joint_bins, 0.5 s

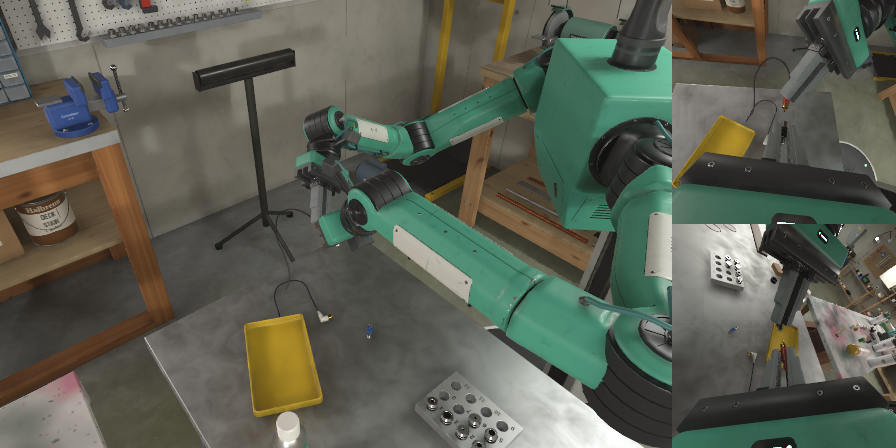R joints 57 1 -46 82 -101 70 -86, 608 196 205, -5 85 -52, 60 44 67, 9. L joints 96 70 -95 118 -83 50 -7, 572 253 209, 38 -52 -76, -80 -60 1, 9. Torso joints 656. Camera 488 916 750, 10 -79 -61, -99 -11 -1

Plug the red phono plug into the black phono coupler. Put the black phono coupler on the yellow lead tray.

127 125 125 132 124 126 135 0 128 128 128 128 128 128 128 1 128
